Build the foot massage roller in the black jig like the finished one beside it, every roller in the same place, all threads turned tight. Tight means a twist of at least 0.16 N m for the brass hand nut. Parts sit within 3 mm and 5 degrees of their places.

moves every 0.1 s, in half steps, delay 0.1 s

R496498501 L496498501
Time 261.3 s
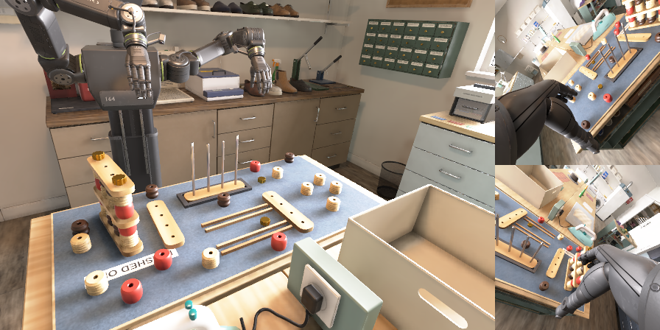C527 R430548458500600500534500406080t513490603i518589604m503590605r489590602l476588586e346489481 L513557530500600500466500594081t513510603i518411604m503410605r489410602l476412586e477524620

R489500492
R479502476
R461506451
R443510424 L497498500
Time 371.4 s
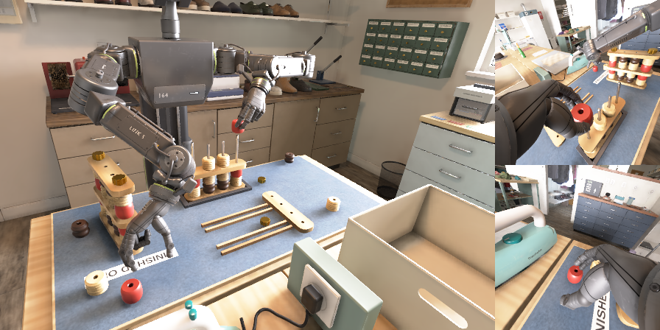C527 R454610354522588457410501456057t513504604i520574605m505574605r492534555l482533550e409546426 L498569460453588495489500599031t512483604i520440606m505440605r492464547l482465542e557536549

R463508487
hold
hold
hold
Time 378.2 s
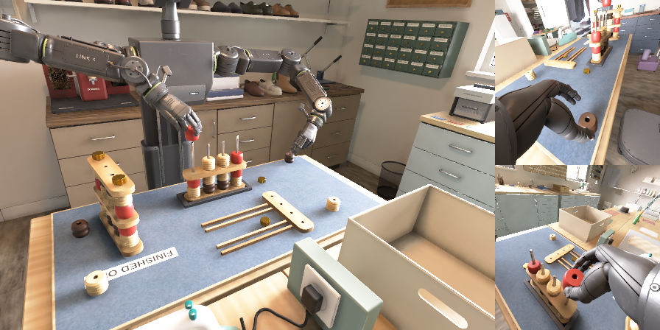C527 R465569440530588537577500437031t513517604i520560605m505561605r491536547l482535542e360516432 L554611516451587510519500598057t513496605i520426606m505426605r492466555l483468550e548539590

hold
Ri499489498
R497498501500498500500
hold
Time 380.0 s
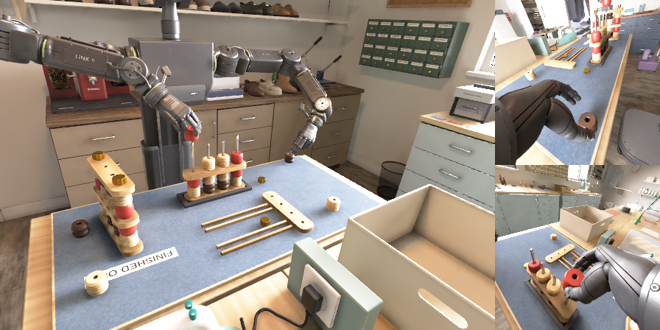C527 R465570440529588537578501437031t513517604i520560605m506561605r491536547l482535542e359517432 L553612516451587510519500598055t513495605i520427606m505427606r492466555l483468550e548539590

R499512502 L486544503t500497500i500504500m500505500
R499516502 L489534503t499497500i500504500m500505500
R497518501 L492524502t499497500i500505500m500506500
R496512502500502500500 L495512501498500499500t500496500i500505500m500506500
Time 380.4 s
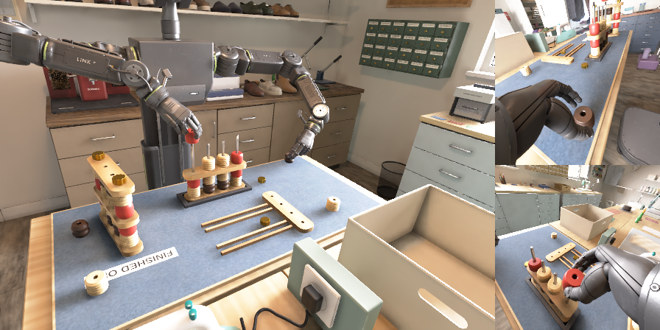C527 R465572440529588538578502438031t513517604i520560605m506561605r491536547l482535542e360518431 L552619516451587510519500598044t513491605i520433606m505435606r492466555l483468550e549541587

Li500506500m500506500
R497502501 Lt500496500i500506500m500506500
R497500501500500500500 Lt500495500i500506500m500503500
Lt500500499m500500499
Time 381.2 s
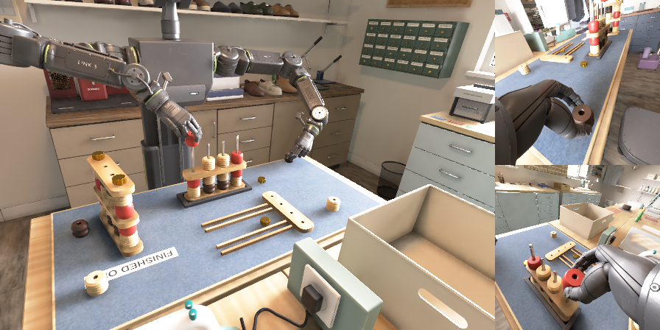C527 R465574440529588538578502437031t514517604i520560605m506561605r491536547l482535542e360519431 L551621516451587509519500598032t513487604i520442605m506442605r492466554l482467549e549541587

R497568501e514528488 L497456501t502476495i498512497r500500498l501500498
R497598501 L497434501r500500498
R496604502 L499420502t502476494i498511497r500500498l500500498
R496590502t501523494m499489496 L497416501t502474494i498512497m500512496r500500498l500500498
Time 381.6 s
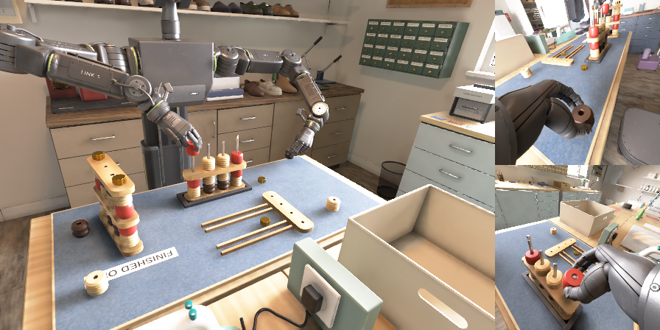C527 R465586440529588538578502437031t514516604i520560605m506561605r491536547l482535542e363525429 L551613516452587509519500598032t513487605i520442605m505443605r492466551l483467547e548538591

R496560502t502526492i499487496m499487495 L499424502t502471492i498514496m500514495r500500498l500500498
R496532502t502529491i498485496m499486495 L497438501t502469490i498515495m500515494r500500498
Rt502527492i498487497m500487496 L496458502t502467490i498516495m500516494l500499499
Rt501521494i499490497m500490497 Lt502471491i499514495m500514494r499499498l500499499
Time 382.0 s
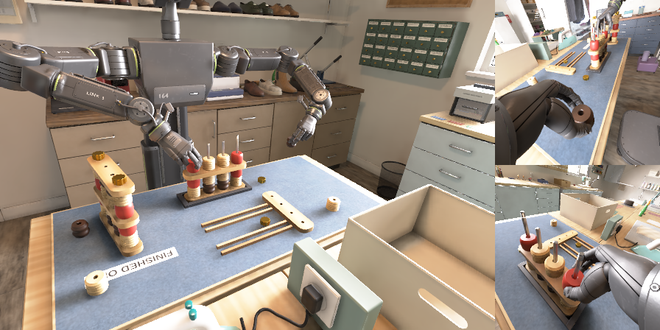C527 R465595440529588538578502437031t514517604i520560605m505561605r491536547l482535542e364531428 L552602516452587509519500598031t513486604i520442605m505443605r492466549l483467545e546536594

L497490501t501477495i499511497m499512496
Ri499489497 Lt502476494l500499499
Lr500499499
hold
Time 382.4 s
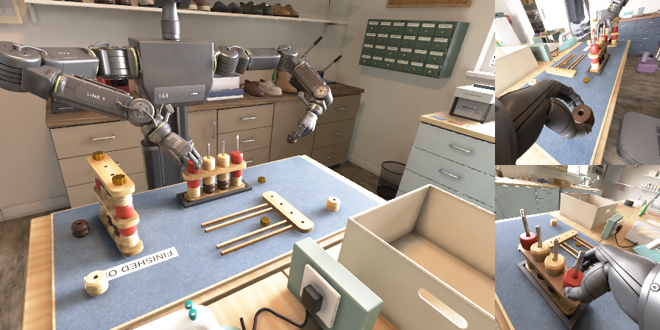C527 R465596440529588538578502437031t514517604i520560605m505561605r491536547l482535542e364531428 L552599516451587509519500598032t513486605i520442605m505442606r491465547l482466543e546535595

Rt501516497i499492499m500492498 L496498500
R497498501t500505499i500497499m500497499 L482492491
Rt500499500i500501500m500501500 L461484479500498500500
R497498498t500499500m500501500 L433472460
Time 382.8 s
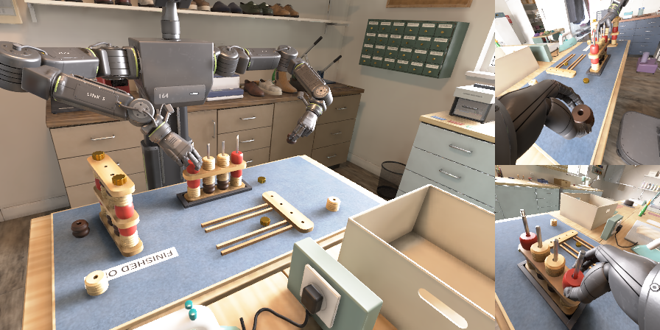C527 R465596440529588538578502437033t513516604i520561605m505562605r491536547l482535542e364531428 L550599515451587509519500598032t513486605i520442605m504442606r492465547l482465543e545535595

R495496497t500499500i500502500m500502500 L407462444499496497500e503504499
R487490487t500498500i500502500m500502500 L388452430499496497500e507506492
R477480472t500495500i500505500m500505500r500499501l500500501 L376448423499494497500t502474493i498513496m500514494r500499500l500499500e512510479
R467468445500502500500t500490500i500511500m500510500r500499504l500499503e462478517 L369444419498494496500t502471491i498515495m500515493
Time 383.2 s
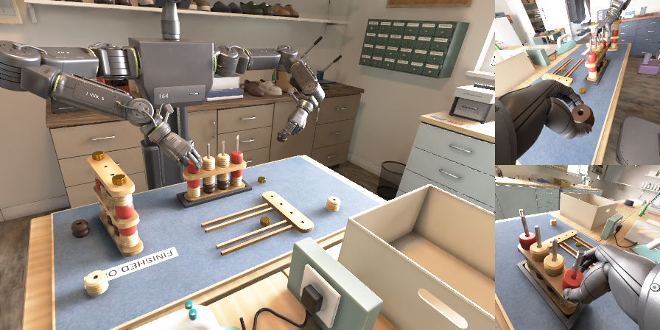C527 R464595439529588538578502437037t513514604i520563605m505564605r491536547l482535542e363530428 L538594508452587509517500598031t513486605i520442605m504442606r492465547l482465543e546535595

R465464418500504500500m500509500r500499503l500498505e461490519 L366444420498494496500t502468490i498516495m500517493
R483470389500508500500t500495500r500499505l500499503e479496508 L365444419m500516493
R505480368501512498500r500499504e516500493 L366444417497494498500
R524490356501514498500r500500504l501500501e541500483 L370446413498494499500
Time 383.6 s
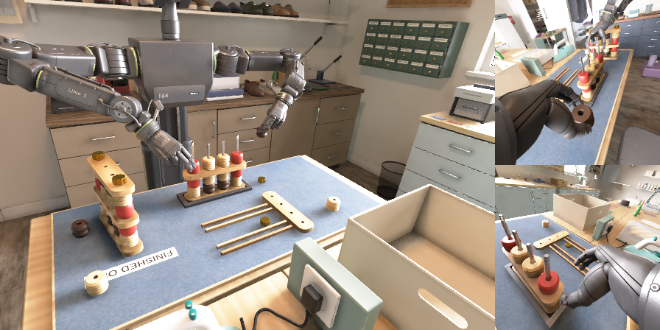C527 R460590424530588537576502435057t513504604i520574605m505574605r492534552l481533547e359528430 L513584492454589507514499599031t512486605i520443605m505443605r492464547l482465543e552539582

R531494351498516499500r500500502e556508477 L376448407497494498500
R532496349498518499500l500500501e563516477 L386452394498494496500e530514326
R530498350498518499500t499500500r500500501l500500501e567524477 L400456384498492496500
R519502348499520497500l500500501 L427466377498492496500
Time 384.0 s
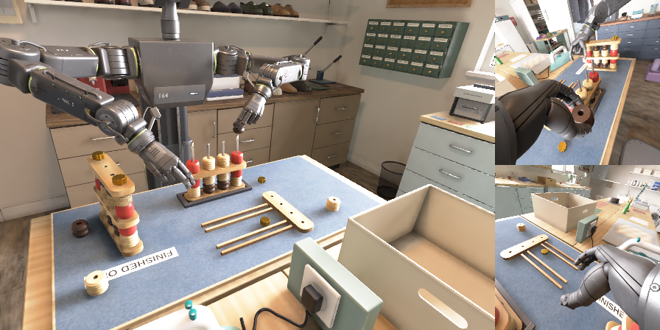C527 R465589399533588535570502428057t513504604i520574605m505574605r492534555l482533548e368530426 L494576476456590506511499599031t512486605i520443605m505443605r492464547l482465543e557542555

R503510350498520499500l500500501 L455478377
R478522358498522499500l500500501 L480490397498494499500
R451534372497524498500 L495496422498496499500
R419548393497524498500l501500501 L502498457
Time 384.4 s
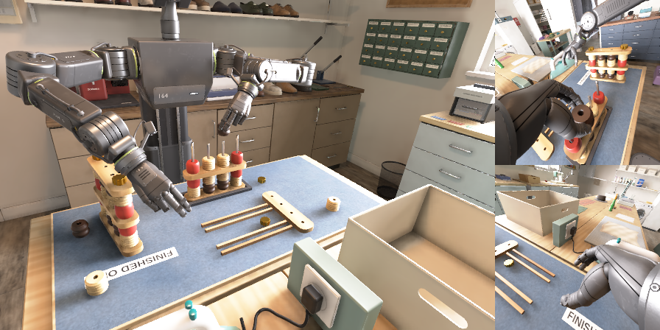C527 R465591373538587531561502421057t512504604i520574605m505574605r492534556l482533549e377538424 L486573456457590504508499600031t512486605i520443605m505443605r492464547l482465543e555542535

R393556415498522499500e488548504
R376564435498520499500e472544509 Lt503475494i498511497m500512496
R368566451498520499500 L500500500t502476494
R375562463498518499500
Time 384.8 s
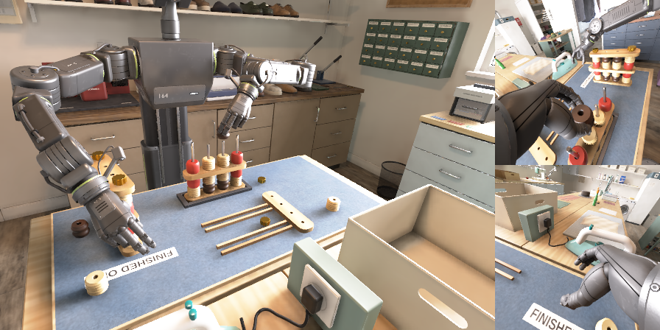C527 R451599359542587526552501415057t512504604i520574605m505574605r492534556l482533550e374543425 L487572452457590503507500600031t512486605i520443605m505443605r492464547l482465543e554542533

R389554468500516500500 Lt502476494i499511497
R412542475500512500500
R435530484
R462516493
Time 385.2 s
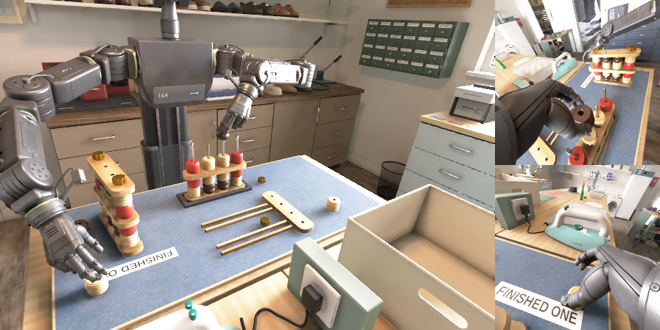C527 R430610352545587522544500410057t512504604i520574605m505574605r492534556l482533550e368551428 L487573452457590503507500600032t513486605i520442605m506442606r492464547l482465543e554542533

hold
hold
R501498503
hold
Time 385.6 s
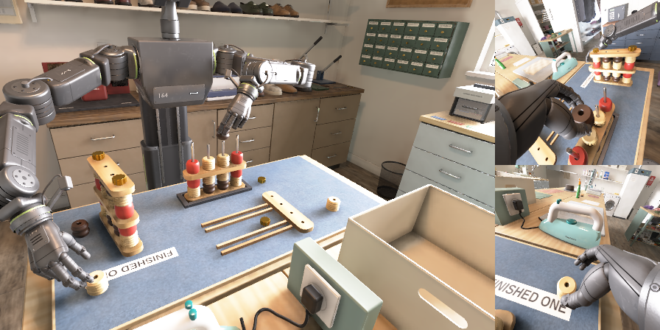C527 R427611352545587522543500410057t512504604i520574605m505574605r492534556l482533550e367552428 L487573452457590503507500600032t513486605i520442605m506442606r492464547l482465543e554542533

R501498503500502500500
hold
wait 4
R502496504
R504496505 L502498504
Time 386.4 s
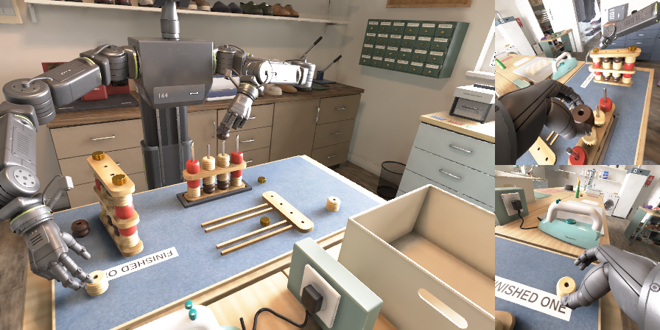C527 R427611351545587521542500409057t512504604i520574605m505574605r492534556l482533550e367552428 L487573452457590503507500600032t513486605i520442605m506442606r492464547l482465543e554542533

hold
R501496505
Lt503476494m499513495
hold
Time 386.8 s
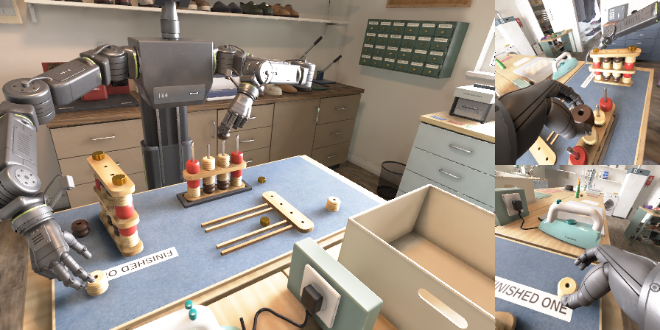C527 R427611352545587521542500409057t512504604i520574605m505574605r492534556l482533550e367551428 L487573452457590503507500600032t513486605i520442605m506442606r492464547l482465543e554542533

hold
R504514505t500505500i500494500m501495500 L500508504
R508530507 L500516504
R509544508t500505500i500495500m500495500 L500522504
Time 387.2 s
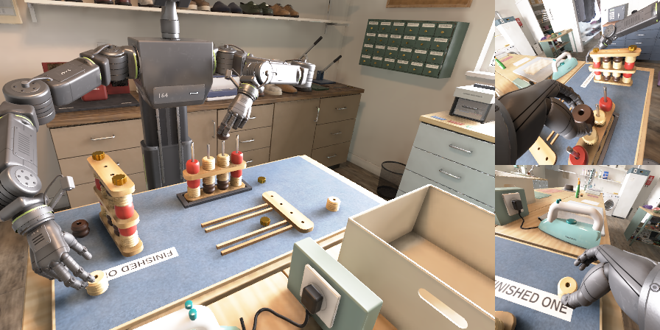C527 R427613352545587521542501409050t512507604i520570605m506570605r492534556l482533550e368553428 L487574452457590503507500600032t514486605i520442605m506442605r492464547l482465543e554543533

R509544508t500505500i500495500m500495500 L501522503
R508534507t500505500i500495500m500495500 L501516503
R505524508t500504500i500495500m500495500
Rt500504500i500495500m500495500
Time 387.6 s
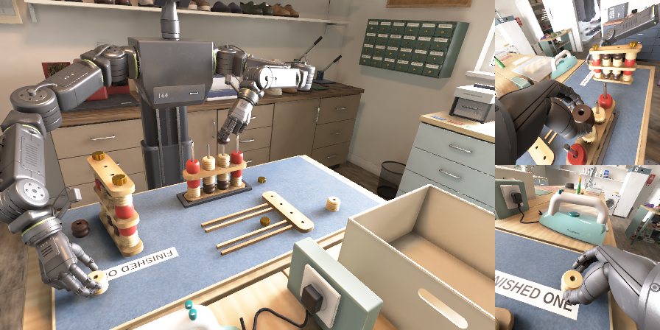C527 R429620353545587522542501409039t512513604i520564605m505564605r492534556l482533550e370557428 L487577452457590503507500600032t514486605i520442605m506442605r492464547l482465543e554544534

Rt500504500i500495500m500495500
Rt500504500i500495500m500494500
Rt500506499i500498499m500497499
Rt501519496i499493498m500493497r500500498l500500498
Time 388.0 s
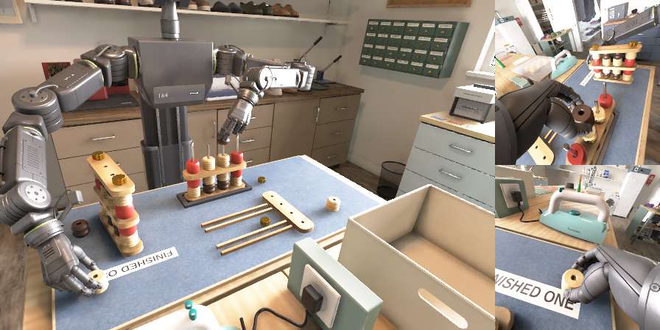C527 R429620353545587521542500409034t513514605i520560605m505560606r492534556l482533550e370557428 L487577452457590503507500600032t514486605i520442605m506442605r492464547l482465543e554544534

Rt503530491i498488497m499488495
R501490503t503531490i498486496m499486494r500500497l500500498 L501510503
R501476503t503531490i498484496m499484494l501500498 L500534504498500499500
R501456503r500500498e489470496 L500552504
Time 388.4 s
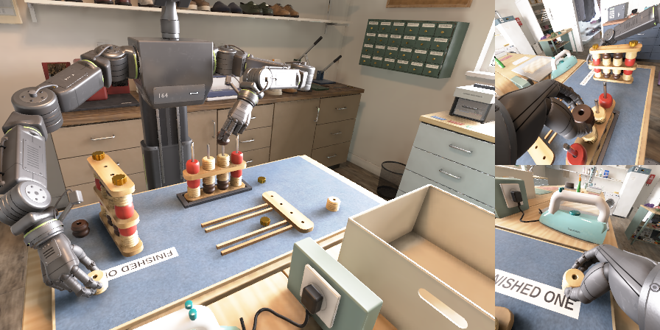C527 R429620353545587521542500409031t513517604i520560605m505561605r492534553l482533548e370557428 L487578452457590503507500600032t514486605i520442605m506442605r492464547l482465543e554545534

R500434504t501523494i499488498m500488497r500500498l500500498e480456495 L500558504
R500420504t501522494i499490498m500489497r500500498l500500498e477450496 L501546503
R500414504t501524493i499489497r500500498
R500422504t501522494r500500498l500501498
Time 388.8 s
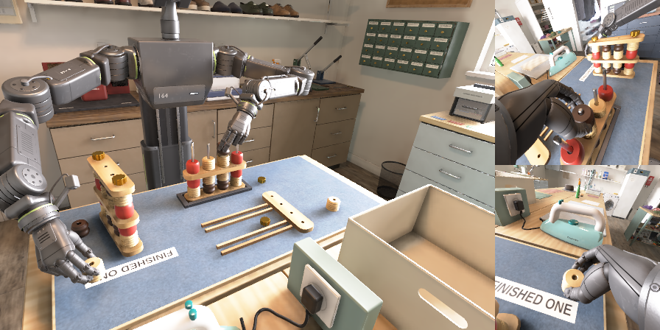C527 R429610353545587521542500409031t513516604i520560605m504560605r492534551l482533545e367550428 L487587452457590503507501600032t514486605i520442605m506442605r492464547l482465543e554549535

R500436504r500500498
R498458503r500501498 Lt501476494
R501476503l500501499
hold
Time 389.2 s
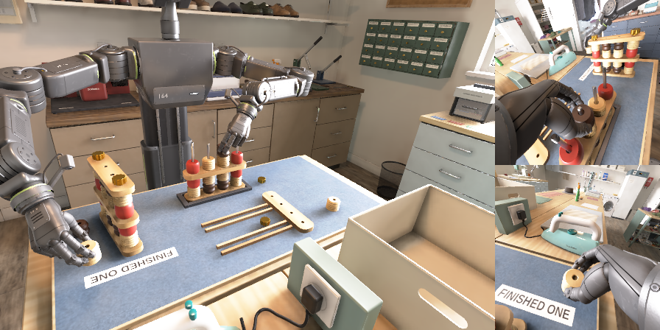C527 R429600353545587521542500409031t513516604i520559605m504560605r492534548l482534543e363544428 L487587452457590502507501600032t514486605i520442605m506442605r492464547l482465543e554550535

Rr500501499
hold
hold
R501478505 Lt500488498i499506499m499507498
R505454508498498499500 Lt501500500i500501500m500501500
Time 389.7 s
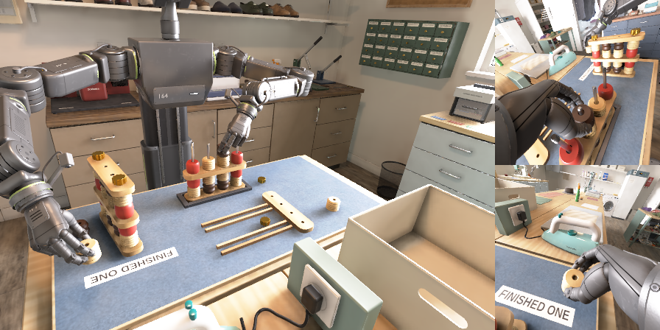C527 R429599353545587521542501409031t513516604i520559605m504560605r492535547l482535543e363544428 L487587452458590502507501600032t513487605i520442605m505442606r492464547l482465543e554550535

R520426521497494501500 Lt500501500i500499500m500499500
R538408537499490502500 L501494503t500501500i500498500m500498500
R563404561499484502500t501524493r499501499e495448501 L500478504t500501500i500498500m500498500e499498497
R583410580499478502500t501527492i498487497m501486495e503448499 L503460502500498500500t500502500i500497500m500497500e504474498
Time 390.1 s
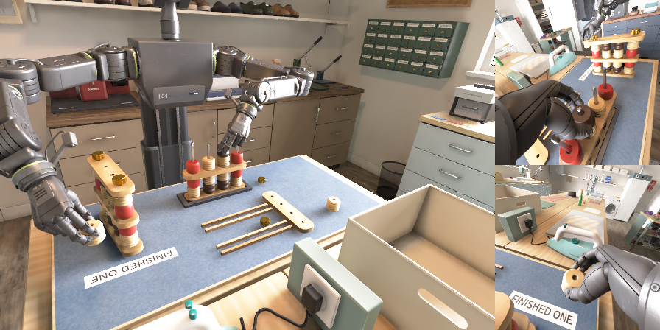C527 R433587356544587522545500411031t513516604i520559605m504560605r492535547l482535543e361539429 L487587452458591503507501600036t514489605i521440606m505440606r492464547l482465543e554550535

R595418594499474502500t502530490i498486496m500485494 L522440499500496500500t500506500i500491500m500490500r500502502l500502502
R598426605499472502500t502531490i498485496m500484494 L548430494500492500500t499509500i500487500m500486500r500502503l500501502
R593434617499470502500 L587442487501488503500t499505500r500502506l500502504
R584446628499470502500 L621466482501482503500m500495499l500500503
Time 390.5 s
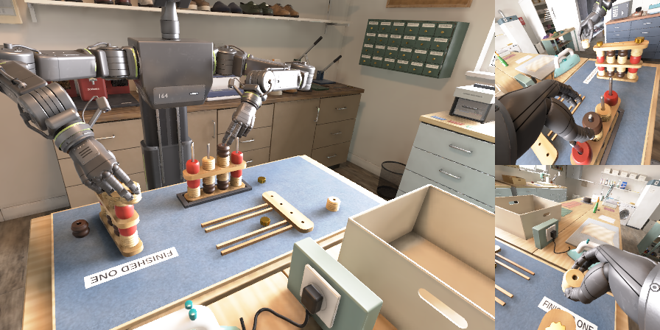C527 R450573374538588528559500420030t512516604i520559605m505560605r491536547l482535543e361530429 L494576451457590501503500600057t513497605i521428606m505427606r492466550l482466545e555543537

R570458640499470502500e501472503 L646492478500478504500t500499500i499498500l500500502
R558472649499470502500e494474506 L653510478500478504500r500500502l500500501
R542486656499470502500e489482507 L652528477499476502500r500500502l501501503
R530496660500470500500e489488507 L647544476499476502500
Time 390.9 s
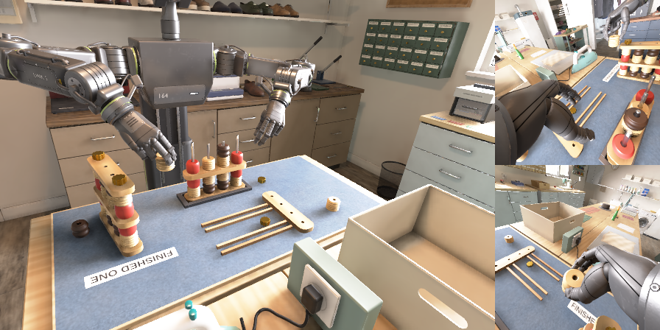C527 R460568395533589532571499429030t512516604i520559605m505560605r491536547l482535543e361526429 L515576447455589497493500600057t513496605i520426606m505426605r492466554l482467548e556543543

R522504662500470500500e491488507 L643558476499476502500l500500501
R518508660500470500500 L639570478499476502500
R514510651502472501500 L634580478499476502500
R512508635502476501500t504531489 L632586479499476502500l501500501
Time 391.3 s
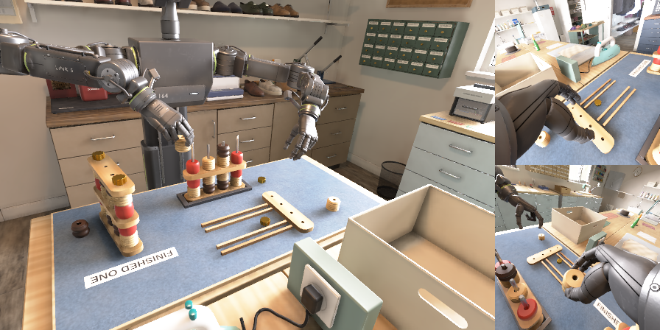C527 R464568421527589536581499442030t512516604i520559605m505560605r491536547l482535543e358524431 L540585442454588490479500598057t513496605i520426606m505426605r492466555l482467549e556546545

R510508608502480501500 L629590479499476502500
R507506581500486500500 L625590479499476502500
R503504549 L616584481499478502500
R500500523500496500500 L604576483498480499500
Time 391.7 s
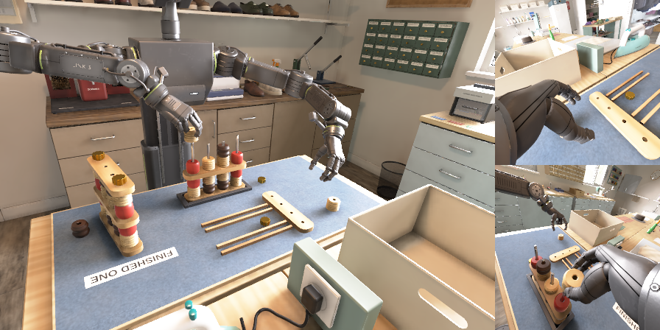C527 R465569439522590538587499451030t512517604i520559605m505560605r491536547l482535543e360523430 L564602438453587483465500594057t513496605i520426606m505426605r492466555l483467550e553555538

Rt503527491i498487496m500486495 L580562487498484499500
Rt502522494i498489497m500489496 L557546490498488499500
L532526493500492500500
L513512498
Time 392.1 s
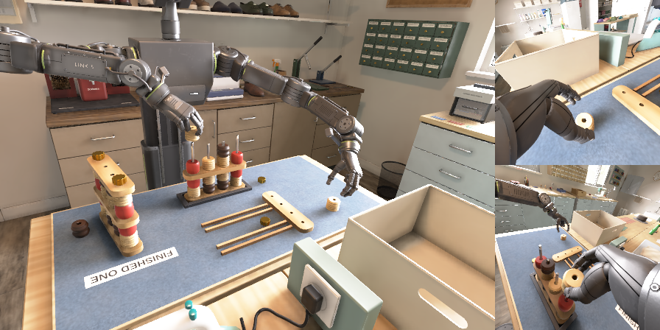C527 R465569440522590539588499452031t513516604i520559605m506560605r491536547l482535543e360523430 L576610436454587479458500591057t513496605i520426606m505426605r492466555l483467550e550560530

hold
hold
hold
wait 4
R496500502 L495498501
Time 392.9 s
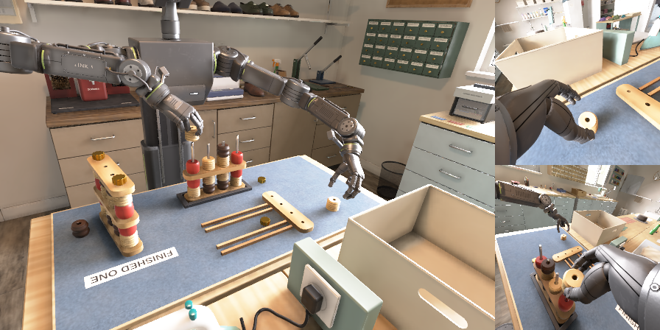C527 R465569440522590539588499452031t513516604i520559605m506560605r491536547l482535543e360523430 L577611436455587479458500591057t513496605i520426606m505426605r492466555l483467550e550560529

hold
hold
R497500501
hold
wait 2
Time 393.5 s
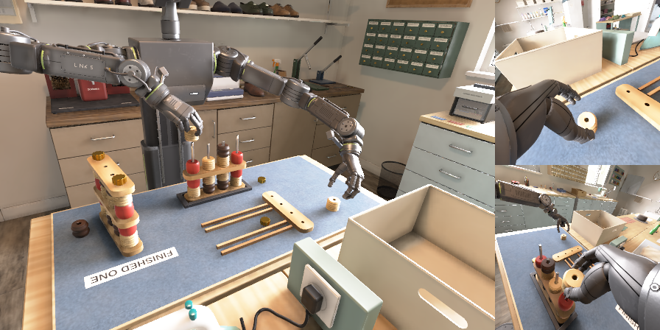C527 R465570440522590539588499452031t513516604i520559605m506560605r491536547l482535543e360523430 L576611436455587479458500591057t513496605i520426606m505426605r492466555l483467550e550560529

R499502502502500501500 L496514500t500496500i500503500m500505501
R501506503 L491530499m500505501
R502508501 L489542498t500496500m500505500
R500512500 L490544497t500496500i500503500m500506500
R499514502 L490536497i500503500m500506500
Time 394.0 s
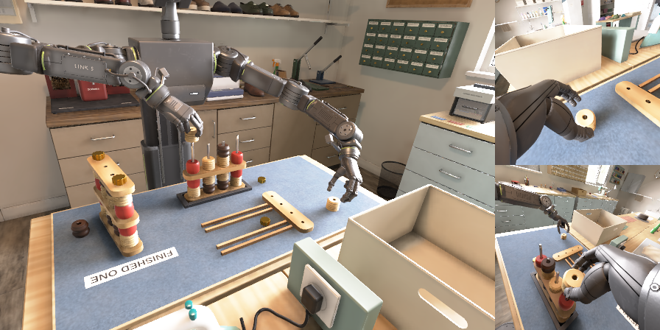C527 R465571440521589539588500452031t513516604i520559605m506560605r491536547l482535543e360524430 L575616435455587479458500591049t513492605i520429606m505432606r492466555l483467550e548563527

R498516503 L493524500t500496500i500503500m500506500
R498512503 Lt500496500i500504500m500506500
L496504502t500496500i500504500m500506500
Lt500496500i500505500m500506500
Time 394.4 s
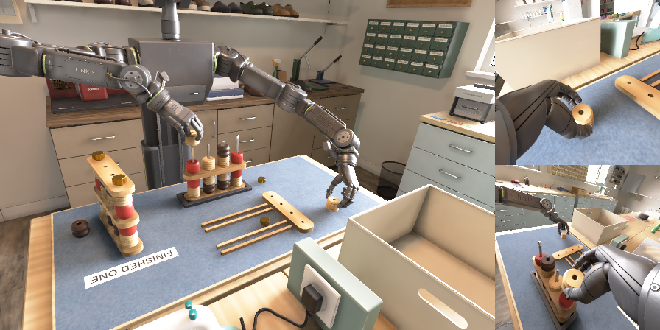C527 R465573440522589539588500452031t513516604i520559605m506560605r491536547l482535543e360525430 L574620435455587479458500591039t513487605i520433606m505439606r492466555l483467550e547565526

Lt499501499i500506499m500500499
Lt499500500i500506500
Li500506500
R499508502 Li500505500
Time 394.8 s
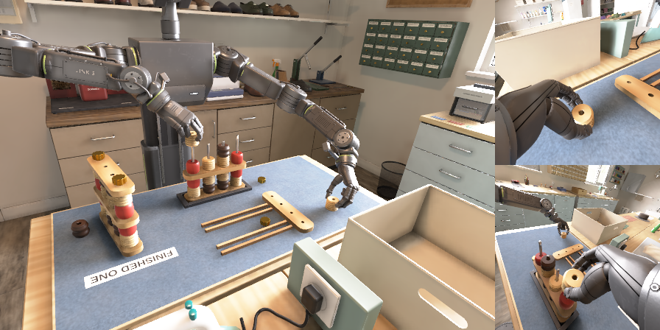C527 R465574440522589539588500452031t513516604i520559605m506560605r491536547l482535543e360525430 L574621434455587479458500591036t513488605i520440606m505439605r492466555l483467550e547565526

R499522502 Lt500493499i500503499m500502499
R499542502e510510495 L498490503t501482497i499506498m500507498r500500498l500500498e503490499
R497560501502500501500 L498476503t502479496i499508498m500508498
R497564501 L499454502t502479495i499510497m499509497r500500497l500500498
